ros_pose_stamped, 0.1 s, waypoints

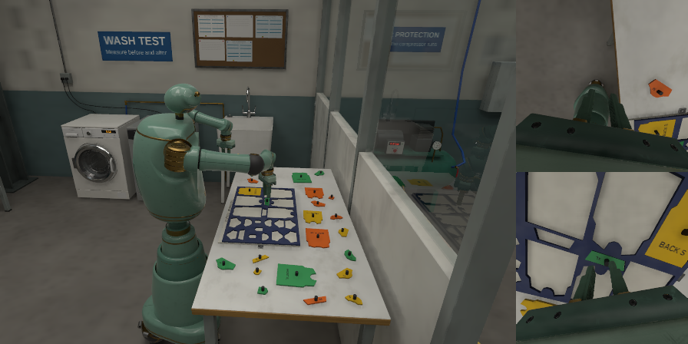R 479 29 57, 1 0 -100, -33 94 -1, 26. L 291 447 125, 0 1 -100, 82 -57 -1, 26. Base. Camera 175 -1469 827, 15 91 -39, 99 -16 1
right_pose: {position: {x: 0.4785, y: 0.0293, z: 0.0565}, orientation: {x: -0.169, y: 0.986, z: -0.002, w: 0.007}}
right_gripper: {position: 0.0257}
left_pose: {position: {x: 0.2906, y: 0.4473, z: 0.1245}, orientation: {x: -0.885, y: -0.465, z: -0.001, w: 0.004}}
left_gripper: {position: 0.0262}
base: {forward: 0.0000, left: 0.0000, turn_left: 0.000}

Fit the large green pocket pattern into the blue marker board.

right_pose: {position: {x: 0.4736, y: 0.0075, z: 0.0651}, orientation: {x: -0.175, y: 0.985, z: -0.002, w: 0.003}}
left_pose: {position: {x: 0.2901, y: 0.4471, z: 0.1246}, orientation: {x: -0.885, y: -0.465, z: -0.002, w: 0.005}}
base: {forward: 0.0002, left: -0.0005, turn_left: 0.001}
